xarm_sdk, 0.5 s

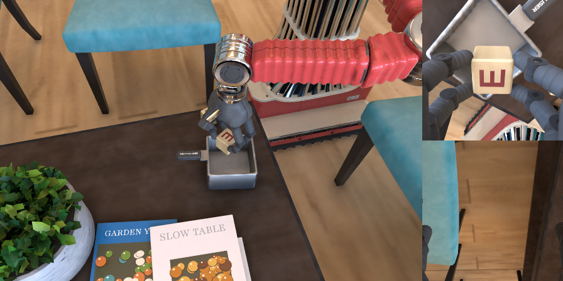R 466 70 772, 0 0 -100, 0 100 0, 126, tips 18 -74 147, 18 74 147, -18 74 147, -18 -74 147. L 483 496 569, 0 0 -100, 54 -84 0, 35, tips 18 25 146, 18 -26 146, -18 -25 147, -18 26 147. Camera 633 948 1230, -14 -56 -82, -97 23 0
right.set_servo_cartesian([465.8, 69.8, 771.5, -180.0, -0.1, 179.9])
right.set_gripper_position(850)
right.move_thumb(18.4, -73.8, 146.7)
right.move_index(18.4, 73.6, 146.7)
right.move_middle(-18.4, 73.6, 146.7)
right.move_ring(-18.4, -73.6, 146.7)
left.set_servo_cartesian([482.9, 496.2, 568.6, 179.8, -0.1, 32.8])
left.set_gripper_position(236)
left.move_thumb(18.4, 25.3, 146.3)
left.move_index(18.4, -25.8, 146.2)
left.move_middle(-18.4, -25.4, 146.7)
left.move_ring(-18.4, 25.6, 146.6)

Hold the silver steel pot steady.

right.set_servo_cartesian([465.9, 69.7, 771.4, -180.0, 0.0, 180.0])
left.set_servo_cartesian([473.1, 505.1, 568.1, 179.9, 0.0, 33.8])
left.set_gripper_position(139)
left.move_thumb(18.4, 16.7, 144.1)
left.move_index(18.4, -12.3, 142.3)
left.move_middle(-18.4, -11.8, 142.6)
left.move_ring(-18.4, 12.1, 142.5)
